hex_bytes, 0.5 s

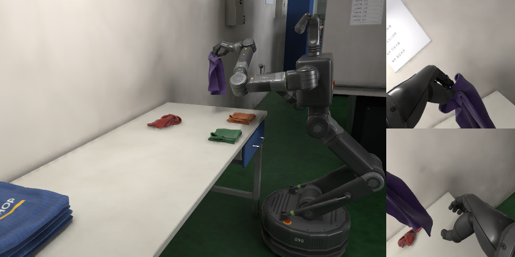R 263 444 2065, -87 31 -39, -41 0 91, 56, tips 15 11 124, 21 82 125, 4 82 125, -13 83 122, -27 85 109. L 136 233 1999, -64 69 33, 62 72 -32, 0, tips 15 -41 124, 22 -55 127, 3 -57 125, -12 -49 121, -28 -50 109. Base. Camera 1405, -1 33 94, 100 3 0

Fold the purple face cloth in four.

86B67288A4D98818EE6A68008008008008008008008008008008008008008008008E87FD80185B6EE6FCFFF800800800800800800800800800800800800800800800800800800
